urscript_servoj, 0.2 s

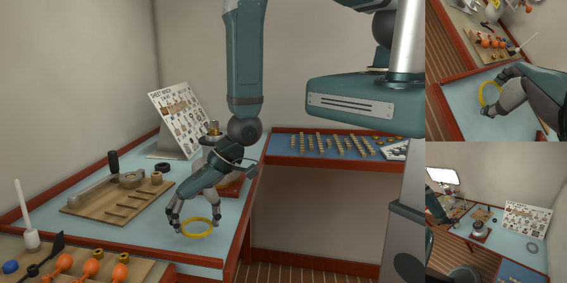R joints -72 57 122 -38 0, 188 443 43, 0 1 -100, 31 95 2, 67, tips 15 5 124, 21 87 125, 4 88 125. Torso joints 769. Base. Camera -328 659 408, 85 -44 -30, -47 -88 -4
servoj([-1.2554, 1.0025, 2.1379, -0.6601, 0.0022])
rq_move(77)
set_thumb([0.015, 0.005, 0.124])
set_index([0.021, 0.087, 0.125])
set_middle([0.004, 0.088, 0.125])
set_torso([0.769])
set_base([0.000, 0.000, 0.0000])

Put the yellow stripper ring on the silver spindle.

servoj([-1.2424, 0.9978, 2.1339, -0.6512, -0.0010])
rq_move(116)
set_thumb([0.015, 0.021, 0.124])
set_index([0.021, 0.078, 0.125])
set_middle([0.004, 0.084, 0.125])
set_base([0.000, 0.000, -0.0001])
